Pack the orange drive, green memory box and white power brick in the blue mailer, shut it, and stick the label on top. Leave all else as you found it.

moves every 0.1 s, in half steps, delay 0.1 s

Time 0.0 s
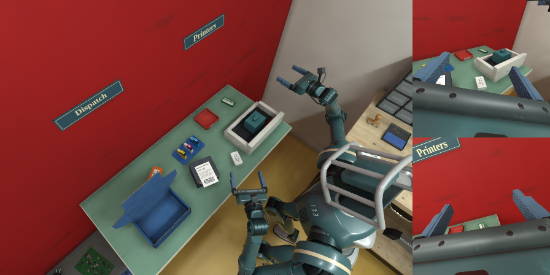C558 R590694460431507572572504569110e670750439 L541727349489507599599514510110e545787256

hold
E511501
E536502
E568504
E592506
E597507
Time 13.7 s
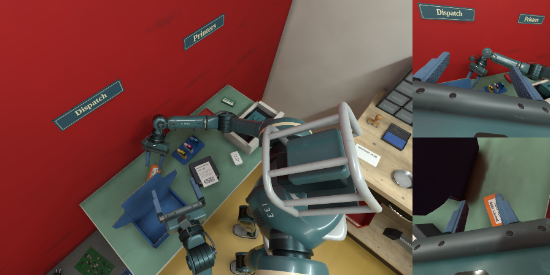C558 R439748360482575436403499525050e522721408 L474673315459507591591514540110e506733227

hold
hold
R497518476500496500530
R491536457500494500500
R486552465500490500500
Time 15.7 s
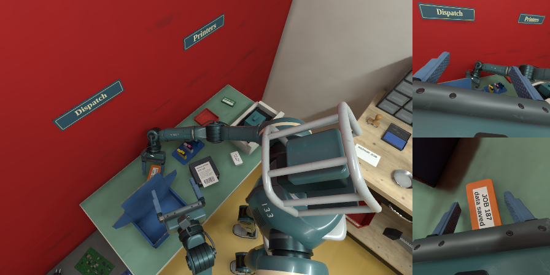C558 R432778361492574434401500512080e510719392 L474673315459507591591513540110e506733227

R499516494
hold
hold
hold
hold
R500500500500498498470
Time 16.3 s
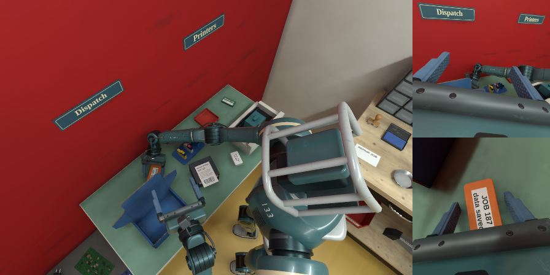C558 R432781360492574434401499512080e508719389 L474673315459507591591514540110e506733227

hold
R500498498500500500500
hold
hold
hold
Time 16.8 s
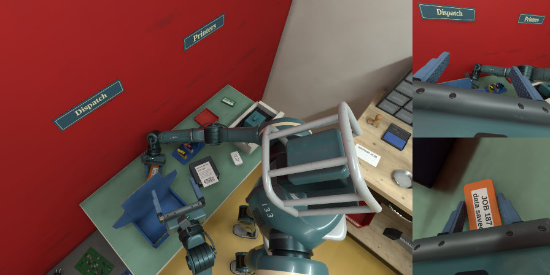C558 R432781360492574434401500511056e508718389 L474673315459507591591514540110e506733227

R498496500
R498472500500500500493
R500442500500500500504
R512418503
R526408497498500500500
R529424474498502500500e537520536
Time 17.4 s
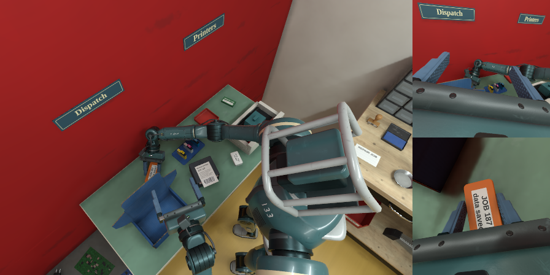C558 R433771360492575434401500512055e512719396 L474673315459507591591513540110e506733227

R527450454
R533462472500502500500
R539458507
R535444526498502500500
R523430521
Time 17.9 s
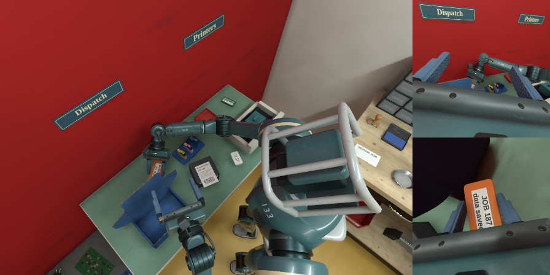C558 R442756356490575434401500514055e521723405 L474673314459507591591513540110e506733227

R501412512500502500500
R489396505500502500500
R499394508
R524402511498502500500
R557430507
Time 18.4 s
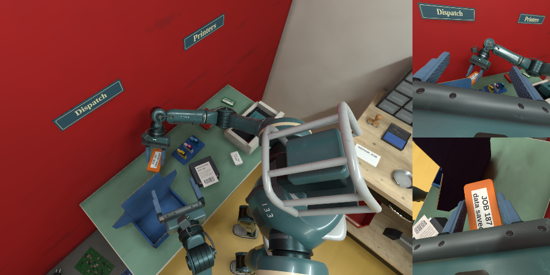C558 R444732360489575434401500516055e520716411 L474673315459507591591513540110e506733227

R586458494e549512536
R600482480500500498500e563524535
R599496466500502498500
R583500440
R567502417
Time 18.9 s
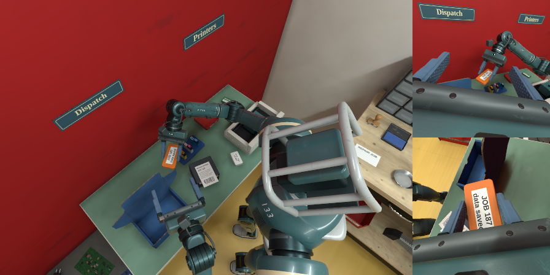C558 R465722357488574434402500518055e533718420 L474673315459507591591513540110e506733227

R554522411500500500500
R544542414500502500500
R525534406
R504516397500502498500
R487516393e445526428
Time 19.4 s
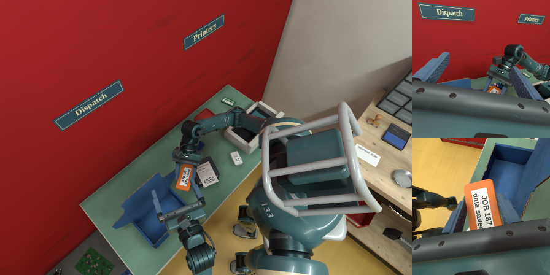C558 R479727335487574434402500519055e534724415 L474673315459507591591514540110e506733227

R480530398500502500500
R475548412
R474560431500502502500
R478556452
R484542470500502500500
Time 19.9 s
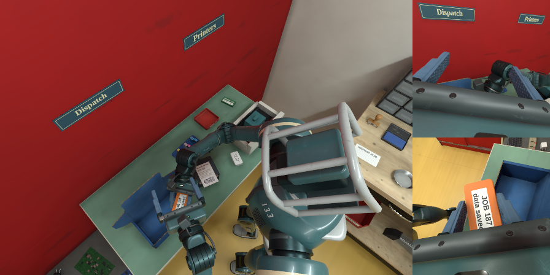C558 R474737309486574435402500521055e524731398 L474673315459507591591514540110e506733227

R492522487
hold
R500500500
hold
B500500499
B499501491
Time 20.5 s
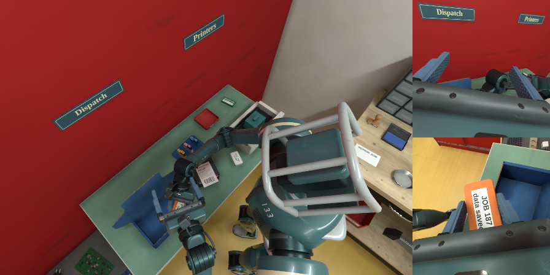C558 R472742305486574435402500522055e524733395 L474673315459507591591514540110e506733227

B496502477
B494503461
B492505447
B491506437
B490507431
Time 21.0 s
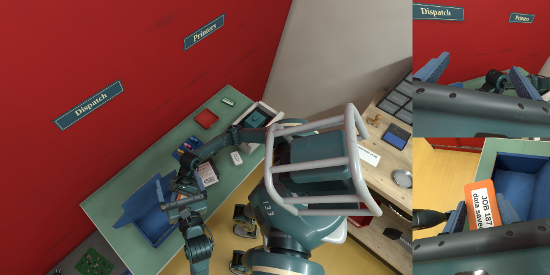C558 R474742314479574436405500532055e535733398 L478673324469507595594514530110e500733233

B489507429
B490506433
B491505440
B493504452
B495503466
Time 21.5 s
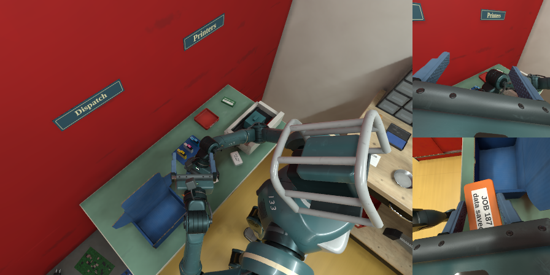C558 R484742335464574444416500554055e564733401 L490673343493507599599514506110e489733250

B498502482
hold
hold
hold
hold
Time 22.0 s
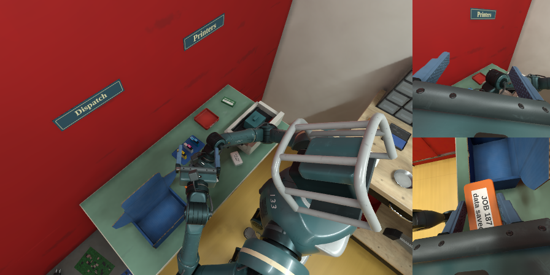C558 R487742340460574446420500560055e571733400 L493673347500507600599513499110e487733254

hold
R498502497
R492508475500502500500
R482518450
R467526429500504500500
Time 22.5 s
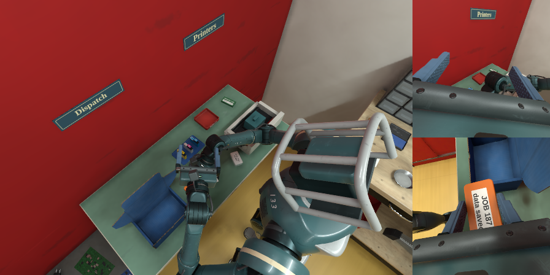C558 R486743336460574446420500560055e570733399 L494673347500507600599514499110e487733254

R452530417500506500500
R436530420500506500500
R423528430500506500500
R411524444501508502500
R403522455501508502500
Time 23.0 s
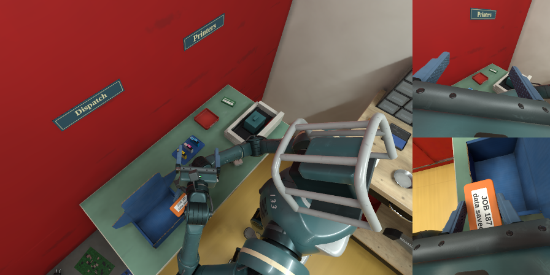C558 R470751316458574448423501564055e557734384 L493673347500507600599513499110e487733254

R401520464501506502500e437470430
R407518469500506500500
R428512478
R450506486
R475504494
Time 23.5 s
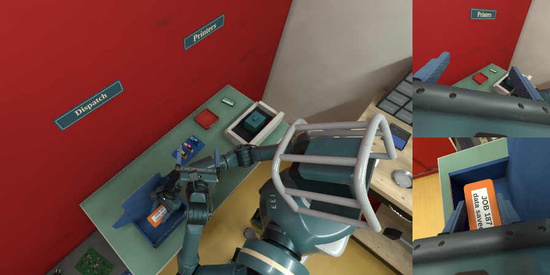C558 R447756307456575451426500567055e541726367 L493673347500507600599513499110e487733254

R490500499
R498500501500502500500
hold
R501500502
hold
hold
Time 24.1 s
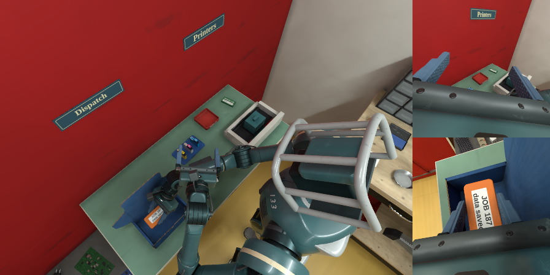C558 R445756307455575451426500568055e539724365 L493673347500507600599513499110e487733254

R501526497
R501554495500502500500
R503570493
R502572496
R502570499
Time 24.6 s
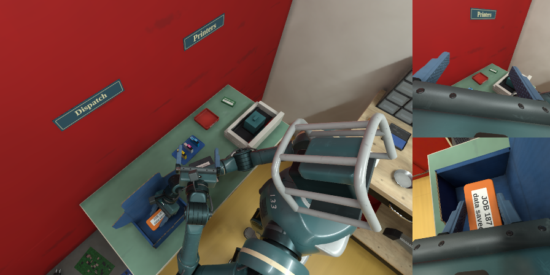C558 R445767306455574451427500568055e540726362 L493673347500507600599513499110e487733254

R501560502
R501546502
R503532501
R503516501
hold
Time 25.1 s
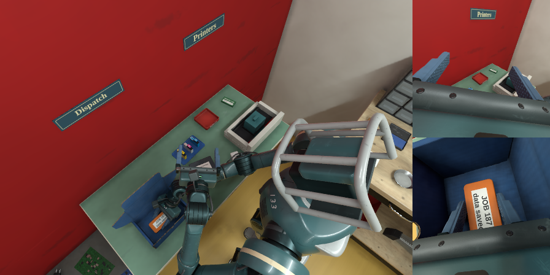C558 R445779306454574451427500568055e541728358 L494673347500507600599514499110e487733254

hold
R500500500500500500500
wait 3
R500500500500500500515
hold
hold
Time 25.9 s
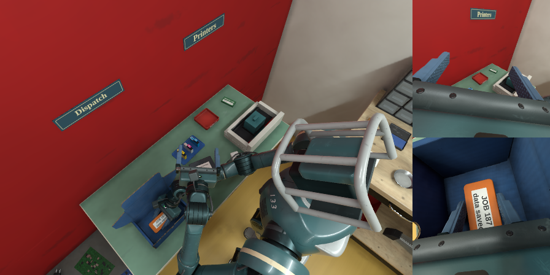C558 R445779306454574451427500568060e541728358 L494673347500507600599513499110e487733254

hold
hold
R498480501
R498454501
R500424500
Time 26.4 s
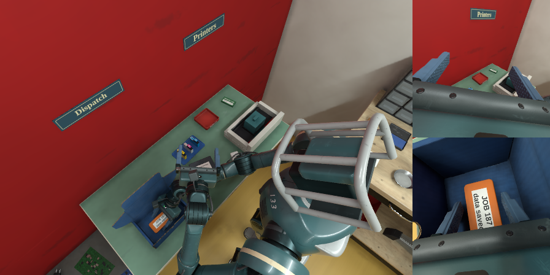C558 R445778306454574451427500568070e541728359 L493673347500507600599513499110e487733254

R500400500
R517400509499504498500
R540412520499508498500
R563442544501514497500e540528560
R573472564501516497500e559540563
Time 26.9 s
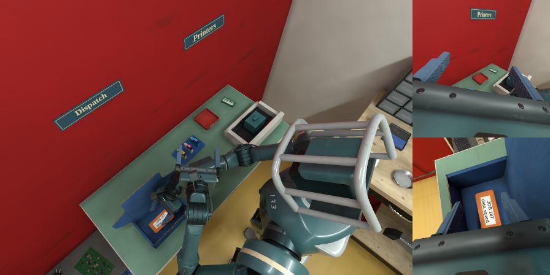C558 R450755308453574452429500571070e542726369 L493673347500507600599513499110e487733254

R578494577501518497500
R582504582501518497500
R579510585501518497500
R574516589501518497500
R570520589501518497500
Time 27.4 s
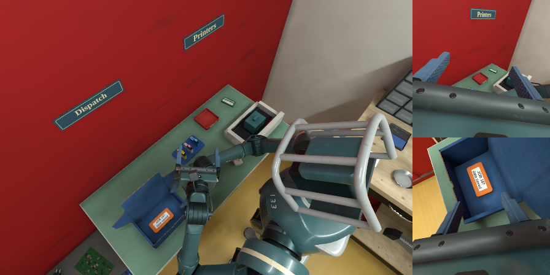C558 R470751328447575461442501581070e560736387 L494673347500507600599513499110e487733254

R564522588501518497500
R534516596501520497500e568504539
R498506606499520498500
R476502612499518498500
R471500615502518499500
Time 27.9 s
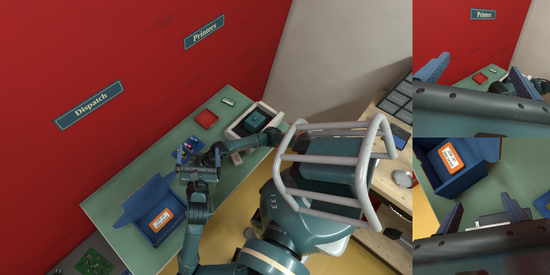C558 R481755353442576471457502590070e578737399 L494673347500507600599514499110e487733254

R474498616502518499500
R478496616502520499500
R493488609501520497500
R508478600501522497500
R509478574502524499500
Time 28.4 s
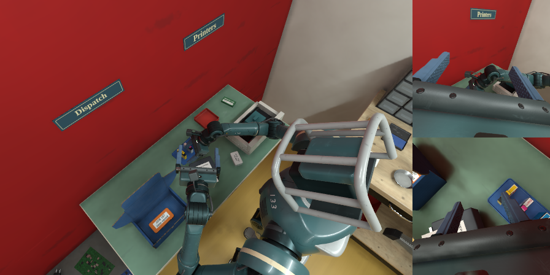C558 R475754383439577481473502596070e581731407 L493673347500507600599513499110e487733254

R501488548502526499500
R514502555502524499500
R539512577499520498500
R559518595499518498500
R563518597502518499500e569492517
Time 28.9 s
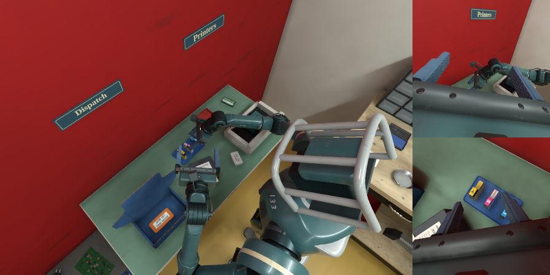C558 R480753402438578495494502600070e587729411 L493673347500507600599513499110e487733254

R562518596502518499500
R562518596502518499500
R563518597501518497500
R563518597501518497500
R562518596502518499500
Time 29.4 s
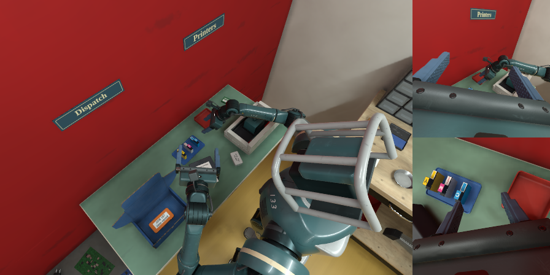C558 R496758428439579505511502599070e605725416 L494673347500507600599514499110e487733254

R562518596502518499500
R564518595500520500500
R565520589500520500500
R561520587501520497500
R555518588501520497500
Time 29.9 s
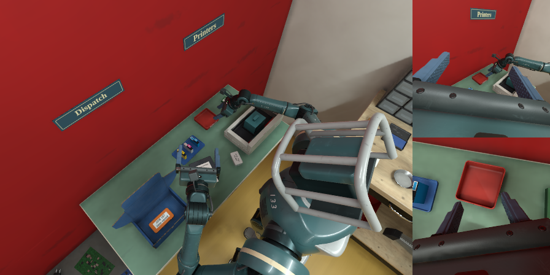C558 R513763453441579516528502596070e616719418 L494673347500507600599513499110e487733254

R558520584501520497500
R563522579502520499500
R564518583502518499500
R557514587501516497500
R541508576502514499500
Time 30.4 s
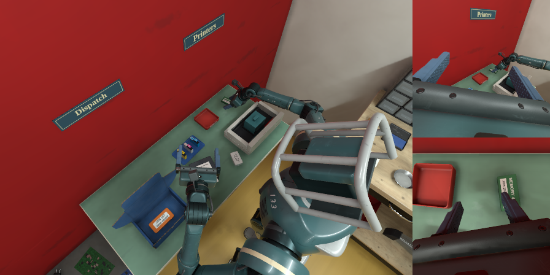C558 R529769476447581526545501589070e620716419 L494673347500507600599514499110e487733254

R527506554500510500500
R515502528500506500500
hold
hold
R500502500
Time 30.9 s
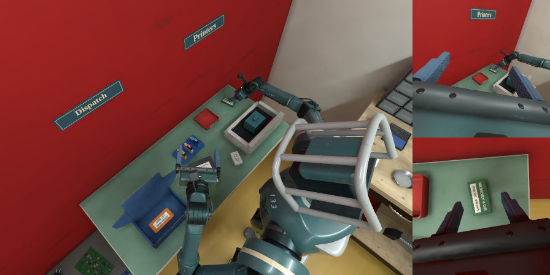C558 R536770488449581530551501586070e618715420 L494673347500507600599514499110e487733254

hold
R498500501500500500497
R488504507
R475512513
R467520515500498500500
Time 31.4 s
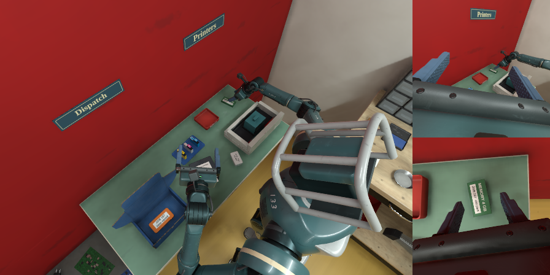C558 R535771489449581530551500586067e616716420 L494673347500507600599514499110e487733254

R470524516
R479528512
R490532506
R497534502
R498530501
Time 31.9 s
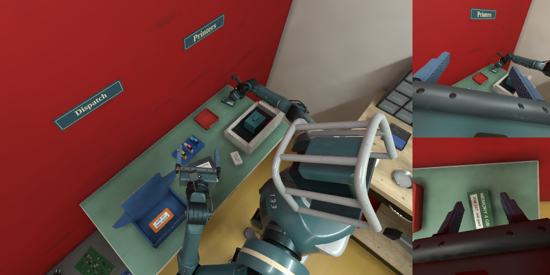C558 R528777492449581530550500586067e605719420 L493673347500507600599513499110e487733254

R498518501
hold
R500500500
hold
R500500500500500500472
R500500500
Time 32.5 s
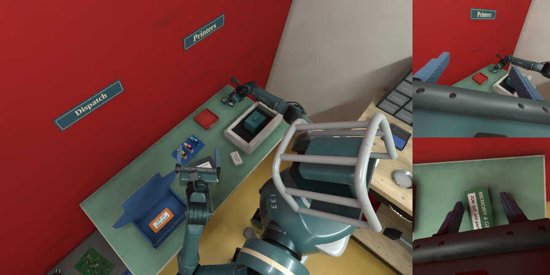C558 R528781492449581530551500586067e602720419 L494673347500507600599514499110e487733254

hold
hold
hold
hold
hold
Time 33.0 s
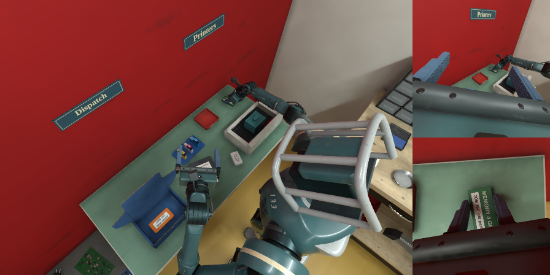C558 R528781492449581530550500586043e602720419 L494673347500507600599514499110e487733254

R500480500500500500496
R498454497
R488436479500494500500e529488506
R475432454500486500500
R464444428500480500500
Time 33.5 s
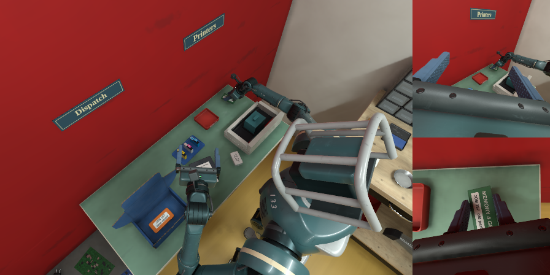C558 R526772489448581528548500588042e606718420 L494673347500507600599514499110e487733254

R457464412499478498500
R452478405497476499500
R452480405498474501500
R454480404500474500500
R454480404500474500500
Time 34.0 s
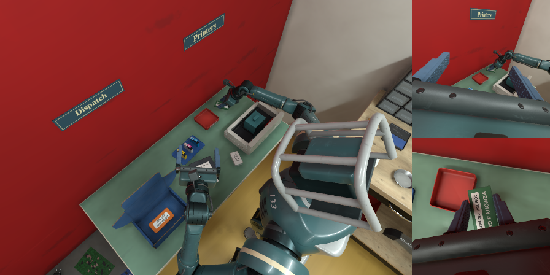C558 R515763465444581517528500596042e612717420 L493673347500507600599513499110e487733254

R454480404498474501500
R453478402498474501500
R455478406500476500500
R455480406499476498500e470516492
R456480407497476499500
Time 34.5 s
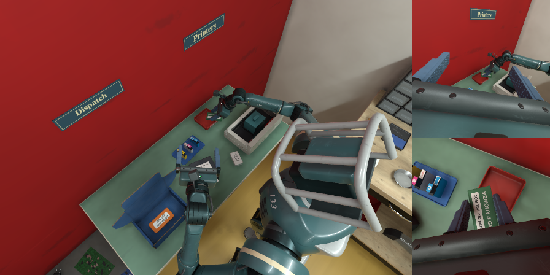C558 R503757440441581504506499600042e610719419 L494673347500507600599514499110e487733254

R459480412498478501500
R469486432500482500500
R478490452500486500500
R488494472
hold
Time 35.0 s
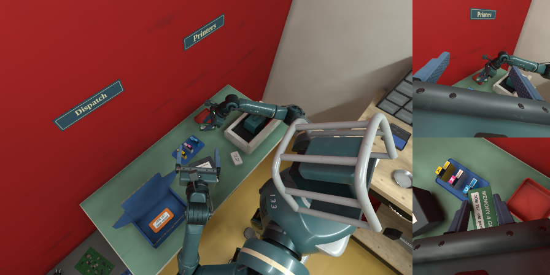C558 R495752421442581494489500599042e602722418 L493673347500507600599513499110e487733254

hold
hold
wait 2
B500502499
B499505498
B498509496
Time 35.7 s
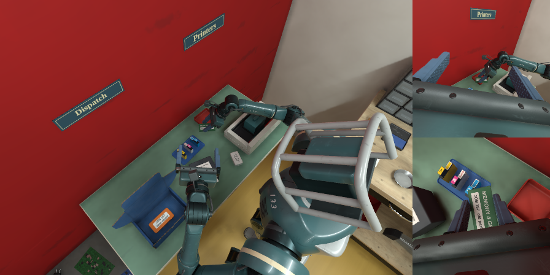C558 R495752421441581494489500599042e601722418 L493673347500507600599514499110e487733254

B498514495
B497519493
B496522492
B496525490
B496529489
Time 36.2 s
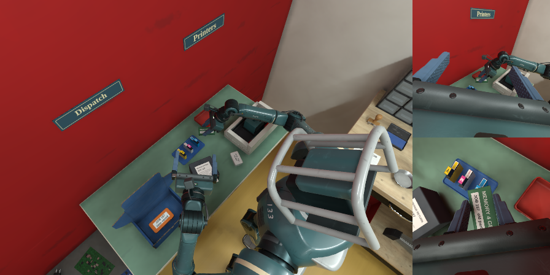C558 R494752414441581495492500600042e601722409 L491673341502507600599513497110e483733249

B495532488
B495534487
B494535486
B494537485
B494538485
